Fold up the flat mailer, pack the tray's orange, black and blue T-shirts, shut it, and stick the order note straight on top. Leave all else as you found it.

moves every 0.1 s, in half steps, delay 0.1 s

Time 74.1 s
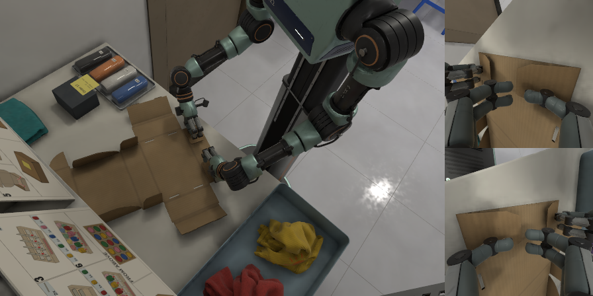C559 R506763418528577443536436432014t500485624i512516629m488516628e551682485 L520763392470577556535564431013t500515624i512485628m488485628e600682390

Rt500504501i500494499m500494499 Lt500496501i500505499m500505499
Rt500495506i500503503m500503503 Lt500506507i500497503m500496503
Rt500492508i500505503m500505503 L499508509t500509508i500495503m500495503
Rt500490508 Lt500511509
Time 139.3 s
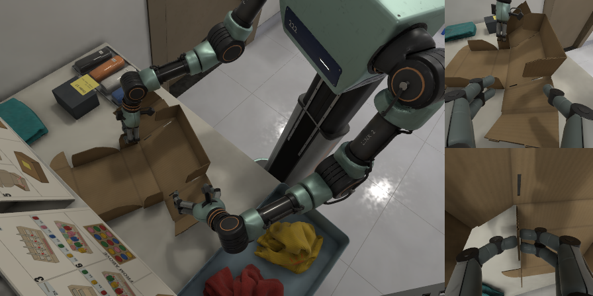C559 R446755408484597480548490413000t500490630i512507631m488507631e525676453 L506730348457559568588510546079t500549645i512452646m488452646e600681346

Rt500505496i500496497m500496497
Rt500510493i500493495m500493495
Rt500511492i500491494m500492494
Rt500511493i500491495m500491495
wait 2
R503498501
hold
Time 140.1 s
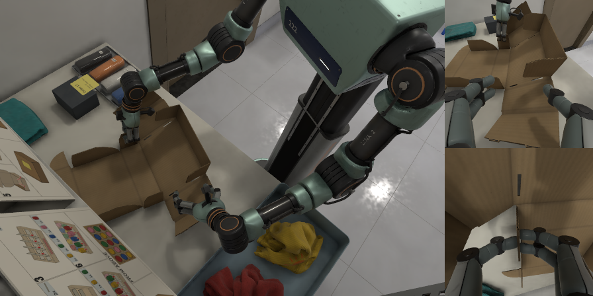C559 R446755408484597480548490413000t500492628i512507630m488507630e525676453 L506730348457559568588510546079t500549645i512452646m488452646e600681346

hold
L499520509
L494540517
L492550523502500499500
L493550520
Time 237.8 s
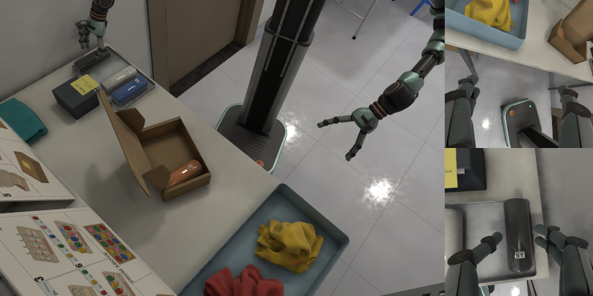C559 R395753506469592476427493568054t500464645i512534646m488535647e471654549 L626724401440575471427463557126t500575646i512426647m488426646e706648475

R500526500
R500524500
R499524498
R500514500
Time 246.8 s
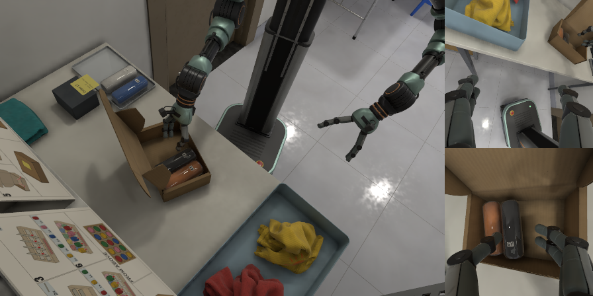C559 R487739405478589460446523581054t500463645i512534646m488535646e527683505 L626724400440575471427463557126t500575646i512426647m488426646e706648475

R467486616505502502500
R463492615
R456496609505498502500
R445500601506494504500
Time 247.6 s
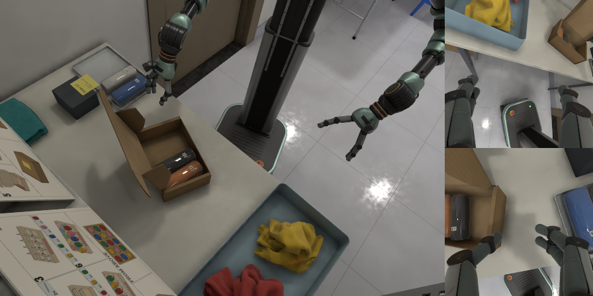C559 R467737446476591466439513578055t500463645i512535646m488535646e506679541 L626724401440575471427463557126t500575646i512426647m488426646e706649475

R419508585509484507500
R418510587512484508500
R419510585510484509500
R438506567507488506500
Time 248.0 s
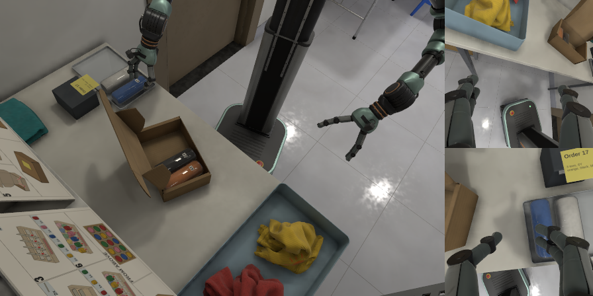C559 R447740466475592470429503570055t500463645i512535646m488535646e483661557 L626724401440575471427463558126t500575646i512426647m488426646e706649475

R468502534503494503500
R493500509
hold
hold
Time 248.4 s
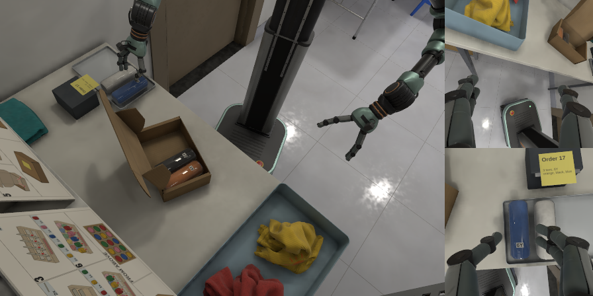C559 R440741472474592471426500567055t500463645i512535646m488535646e480657559 L626724401440575471427463558126t500575646i512426647m488426646e706649475

hold
hold
hold
R502498499
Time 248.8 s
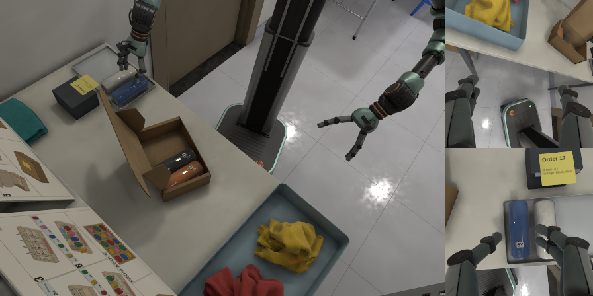C559 R440741472474592471426500567055t500463645i512535646m488535646e480657559 L626724401440575471427463557126t500575646i512426647m488426646e706649475

hold
hold
hold
R497518499t500502500i500499500m500498500
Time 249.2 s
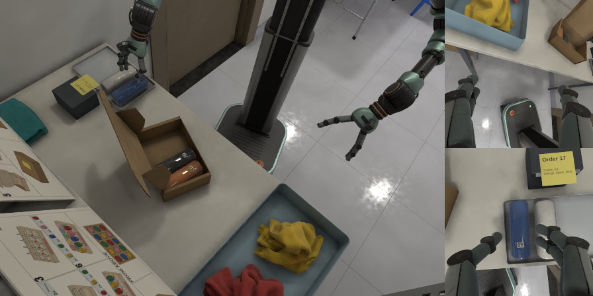C559 R441741472474592471426500567055t500463645i512535646m488535646e480657559 L626724401440575471427463557126t500575646i512426647m488426646e706649475

R493538494t500506500i500495500m500495500
R491550493500502500500t500502500i500498500m500498500
R493546492t500499500i500501500m500501500
R496540495
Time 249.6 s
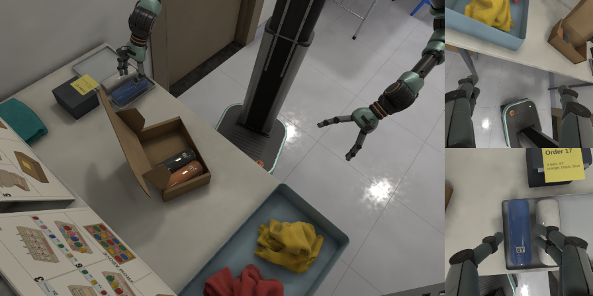C559 R439749471474592471426500568049t500467645i512532646m488532646e486665553 L626724401440575471427463557126t500575646i512426647m488426646e706649475

R497532499
R498526501
R500526500
R499528498
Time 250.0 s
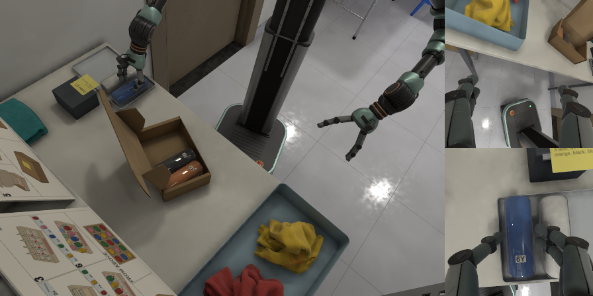C559 R439756470474592471426500568053t500465645i512534646m488534646e489669549 L626724401440575471427463557126t500575646i512426647m488426646e706648475

R500526500
R500514500
hold
hold
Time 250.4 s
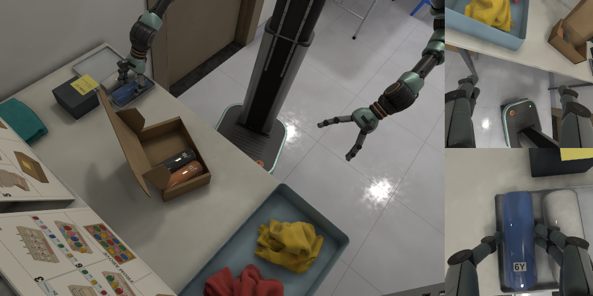C559 R438760469474592471426500568053t500464645i512534646m488535646e491671547 L626724401440575471427463557126t500575646i512426647m488426646e706648475

Rt500504500i500496500m500496500
Rt500512500i500489500m500488500
Rt500504500i500497500m500497500
Rt500508498i500495499m500494499
Rt500513496i500492498m500491497
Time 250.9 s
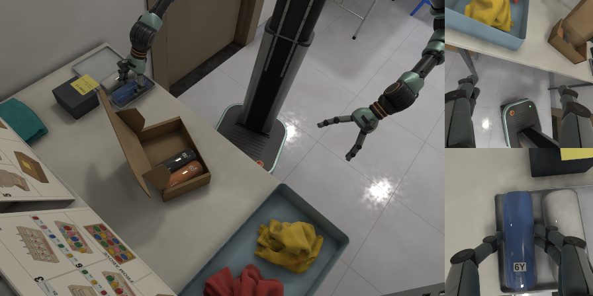C559 R438760470474592471426500568049t500466646i512532647m488532647e491671547 L626724401440575471427463557126t500575646i512426647m488426646e706649475

Rt500512497m500491498
Rt500514497i500489498m500489498
R500486500m500489498
R501474502m500488498
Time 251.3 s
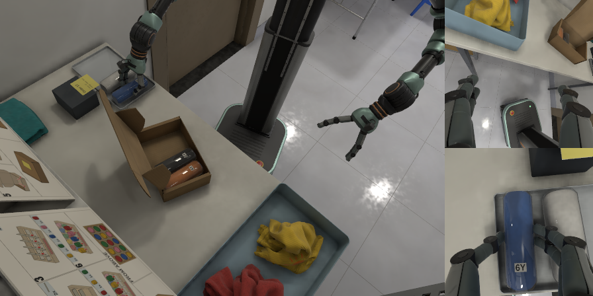C559 R438760470474592471427500568044t500470645i512530646m488531646e490670548 L626724401440575471427463557126t500575646i512426647m488426646e706649475

R501466502
R501464502
R500456500
R498448501
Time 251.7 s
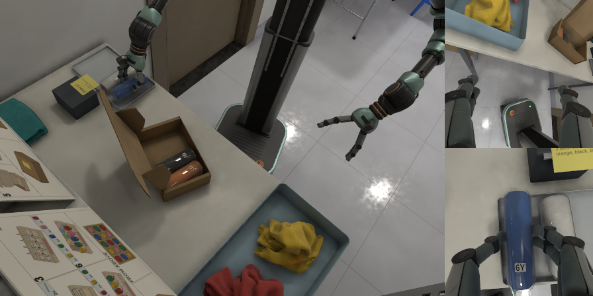C559 R438754470474592471426500568041t500471645i512529646m488529646e488668550 L626724401440575471427463557126t500575646i512426647m488426646e706649475

R500442500t500513497i500490498m500489498
R501446502
R501462502
hold
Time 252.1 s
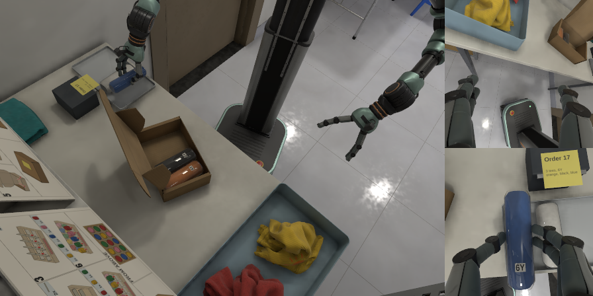C559 R438743470473592471427500568039t500472645i512528646m488529646e482661555 L626724401440575471427463557126t500575646i512426647m488426646e706649475

hold
hold
R532484483497508499500
R563470463494516496500
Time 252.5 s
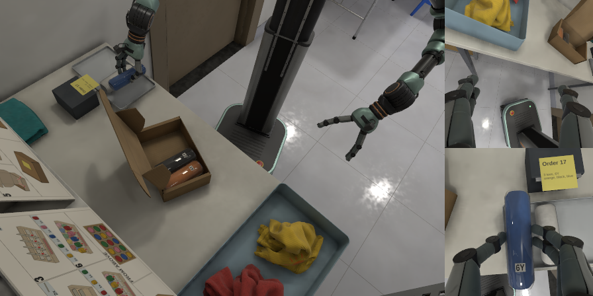C559 R439741469474592471427500568038t500472645i512527646m488528646e482660556 L626724401440575471427463557126t500575646i512426647m488426646e706649475

R582474447492520495500
R588488438492520495500
R592496432493520494500
R591498430493520494500
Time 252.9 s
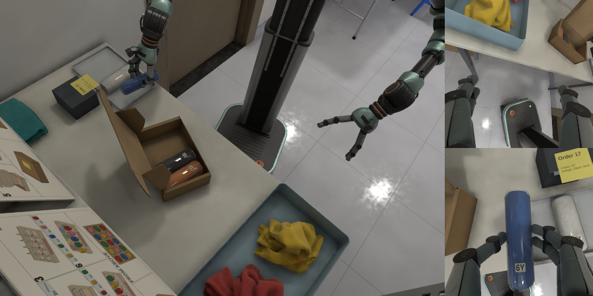C559 R456738458473592470437507578038t500472645i512527646m488528646e497673549 L626724401440575471427463557126t500575646i512426647m488426646e706649475

R583500427493518494500
R579500422492516495500
R567500414
R560500406497502497500
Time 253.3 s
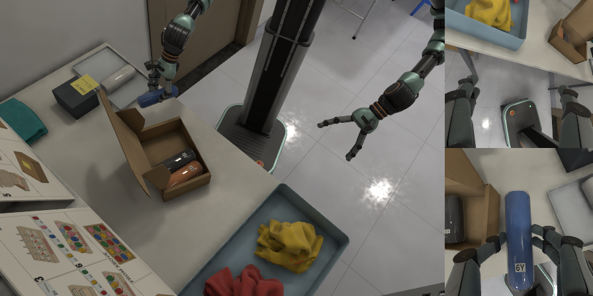C559 R473738442473591469448513584038t500472645i512527646m488528646e519684532 L626724401440575471427463557126t500575646i512426647m488426646e706649475

R550500401497498497500
R541504401
R522508395501502502500
R502514399506504504500
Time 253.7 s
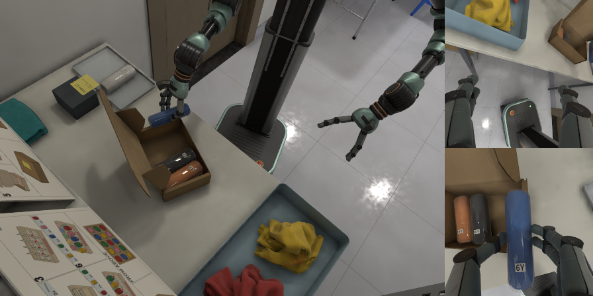C559 R484739421474591468448515584038t500473645i512527646m488528646e528684510 L626724400440575471427463557126t500575646i512426647m488426646e706648475

R490534418511506506500
R485558446516508509500
R491560476511506506500
R495544493503502503500
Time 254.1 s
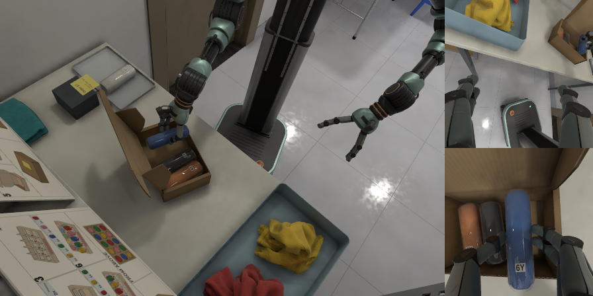C559 R482746406469592477451505587038t500473645i512527646m488528646e526680494 L626724400440575471427463557126t500575646i512426647m488426646e706648475

R498534505
R498530505
R500532504500500500500
R499532503
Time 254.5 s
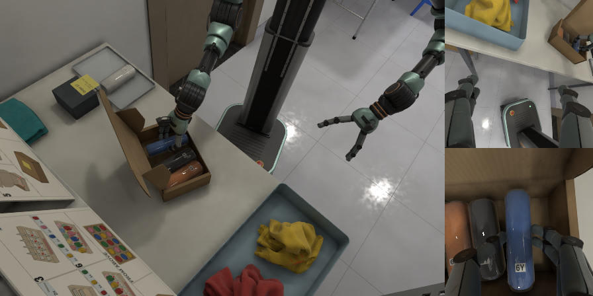C559 R481756405467592478452503587038t500473645i512527646m488528646e524677489 L626724401440575471427463558126t500575646i512426647m488426646e706648475

R499522503
hold
hold
hold
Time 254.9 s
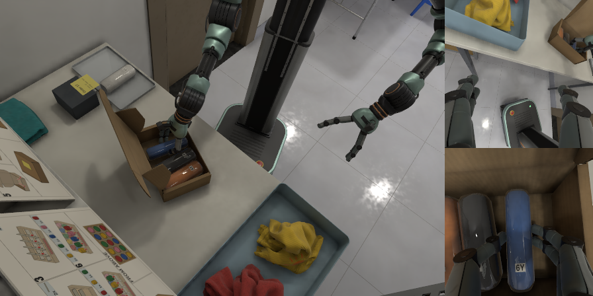C559 R481760405467592479452503588038t500473645i512527646m488528646e524677488 L626724400440575471427463557126t500575646i512426647m488426646e706648475

hold
hold
hold
R498498501
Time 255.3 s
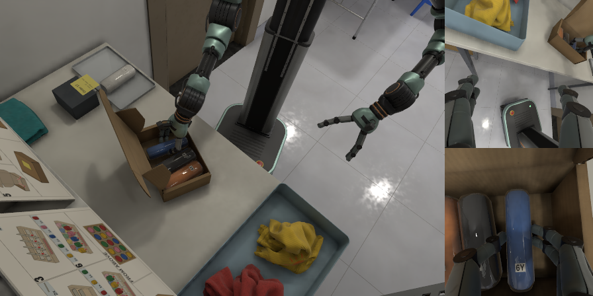C559 R481760405467592479452503587038t500473645i512527646m488528646e524677488 L626724401440575471427463557126t500575646i512426647m488426646e706648475

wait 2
R499498503t500510498m500491498 Lt500498500i500502500m500502500
Rt500504499i500496499m500496499 Lt500490500i500510500m500510500
Rt500499500i500501500m500501500 Lt500488500i500512500m500512500
Rt500498500i500502500m500502500 Lt500489500i500511500m500511500
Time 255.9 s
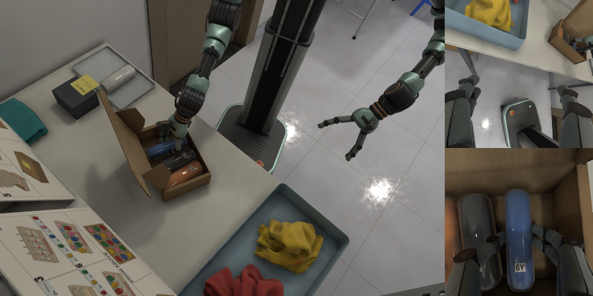C559 R481760405467592479452503587038t500472645i512527646m488528646e523677488 L626724400440575471427463557125t500572646i512429647m488429647e706648475

Rt500498500i500503500m500503500 Lt500492499i500510499m500511499
Rt500497500i500504500m500504500 Lt500494500i500511500m500511500
Rt500496500i500504500m500504500 Lt500495500i500511500m500512500
Rt500496500 Lt500494500i500512500m500513500
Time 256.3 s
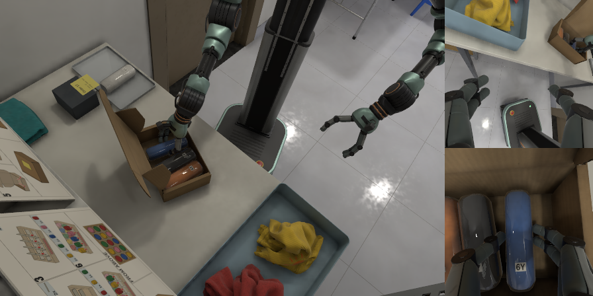C559 R481760405467592479452503588045t500469645i512530646m488532647e523677488 L626724400440575471427463557098t500559646i512444647m488445646e706648475

Lt500493500i500511500m500512500
Lt500492500i500511500m500512500
Ri500501500 Lt500492500i500512500m500512500
Lt500491500i500510500m500505500
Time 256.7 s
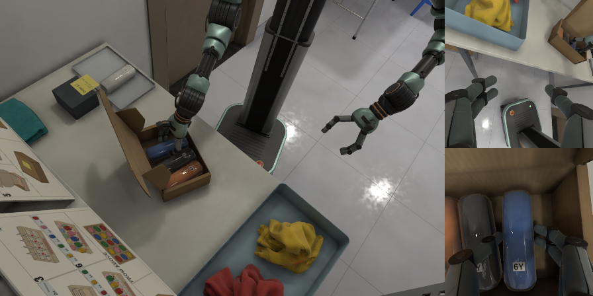C559 R481760405467592479452503587051t500465645i512533646m488534646e523677488 L626724400440575471427463557074t500550646i512459647m488460647e706648475

Lt500491500i500505500m500505500
Lt500491500i500504500m500503500
Lt500489500
Lt500495499i500506499m500505499
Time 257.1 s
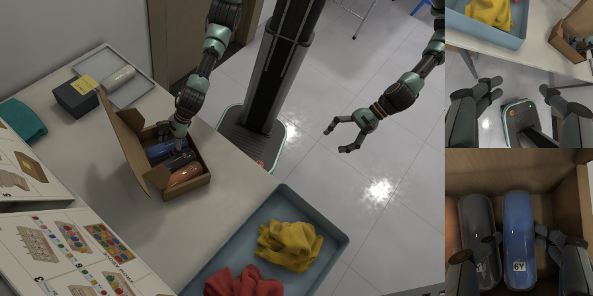C559 R481760405467592479452503588052t500465645i512534646m488534646e523677488 L626724400440575471427463557056t500540646i512466647m488466647e706648475

Lt500499500i500501500m500501500
Lt500498500
hold
Rt500499501
R499498503
R501490504
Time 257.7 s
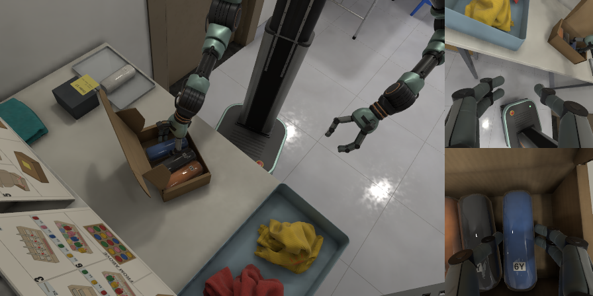C559 R481760405467592479452503588052t500465646i512534646m488534646e523677488 L626724400440575471427463557049t500534646i512468647m488468647e706648475

R502476506
R504468505 L480482497
R504468505t500501499 L451462491
R506468504 L432450485
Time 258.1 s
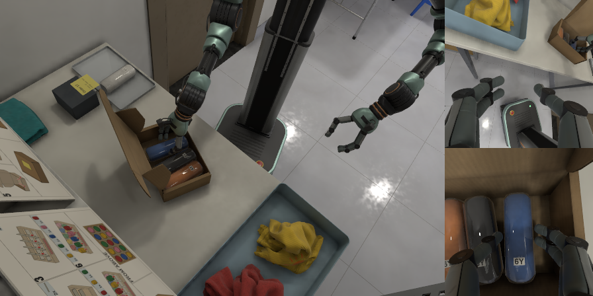C559 R482755405467592479452503587053t500464646i512534646m488534646e525678490 L623722400440575471427463558049t500534646i512468647m488468647e704651475

R504466505 L427446483
R506452515495498498500 L431448484
R511428528485494495500 L434448485
R516414541481490495500 L435450487500498500500
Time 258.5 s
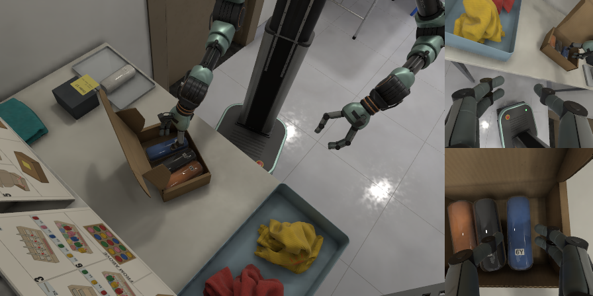C559 R484746407469592476451506587052t500465645i512534646m488534646e529681498 L609711395440575471427463557049t500534646i512468647m488468647e692665474

R518412551479490495500 L434448489
R519412559477490496500 L430446486
R519414561478490498500 L430448484
R523416553478484498500t500502500i500499500m500499500 L427448483
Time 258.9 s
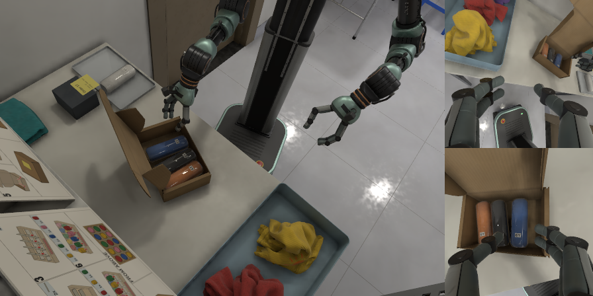C559 R488728417474588459445521581052t500465645i512534646m488534646e534684516 L595701392440575471426463557049t500534646i512468647m488468647e670678472

R529418540480474497500t500506499i500496499m500495499 L429448482
R533424524484462498500t500502500i500499500m500498500 L446458487
R538428505487452499500t500507499i500495499m500494499 L473478496
R541430490489444498500t500498501i500501501m500501501
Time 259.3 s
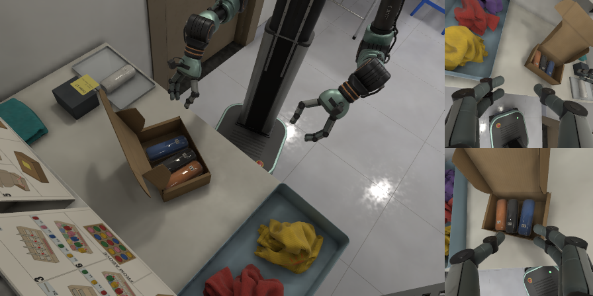C559 R494711424486582444430532564046t500469645i512532646m488531646e531685528 L582692389440575471426463557049t500534646i512468647m488468647e649684469

R545428485489442500500 L503498503498500501500
R545430485487440501500
R545432483489440498500m500501500
R534446487491452499500
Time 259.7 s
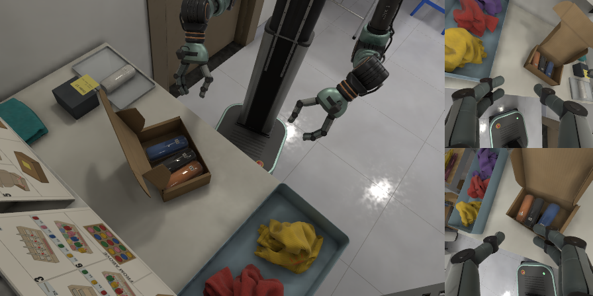C559 R504697420511576437410535527048t500467646i512532647m488532647e518684526 L582691389440575470426464557049t500534646i512468647m488468647e649684469

R515470494
R504492500
hold
hold
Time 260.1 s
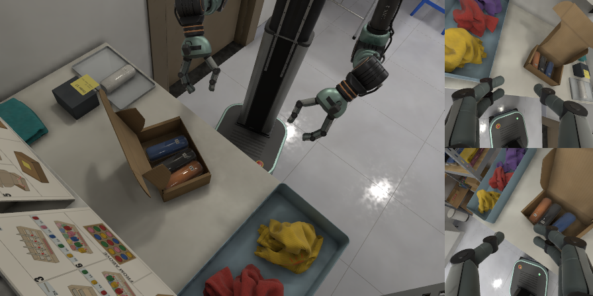C559 R507691419521575437407536512048t500467646i512532647m488532647e516684524 L582692389440575470426464557049t500534646i512468647m488468647e649684469

hold
hold
B503503494
B508509482
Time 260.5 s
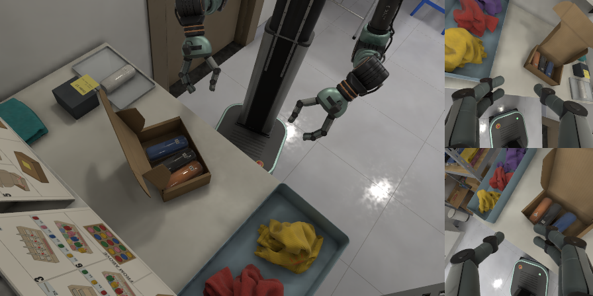C559 R507692419521575437408536512048t500467646i512532647m488532647e516684524 L582691389440575470426464557049t500534646i512468647m488468647e649684468

B514515469
B519521457
L504502494 B525526446
B529530436
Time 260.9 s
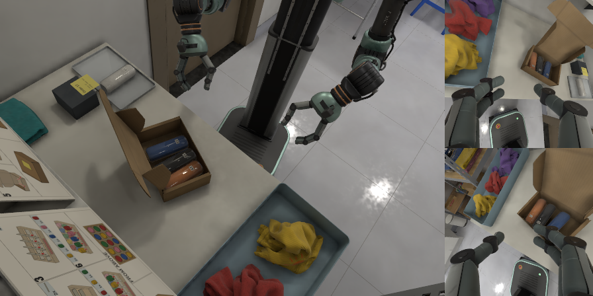C559 R503691420516574435409536520048t500467646i512532647m488532647e519684523 L575691384438575475431464563049t500534646i512468647m488468647e648684458

B532533429
B534535425
B536536422
B538536420
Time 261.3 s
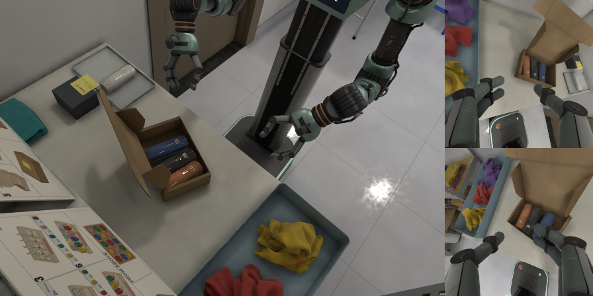C559 R491691421501575433416536540048t500467646i512532647m488532647e532684518 L553692370434575490447464577049t500534646i512468647m488468647e640684422

B536535422
B534534426
B530531433
B526527443
